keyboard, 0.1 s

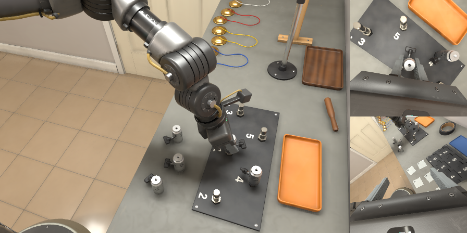R -249 400 -33, 38 64 67, 76 19 -62, 110. L 93 607 406, 40 92 3, 8 0 -100, 27. Camera 658, -7 77 64, 100 9 0

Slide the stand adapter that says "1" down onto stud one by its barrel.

L> d1 f2 w1 x12
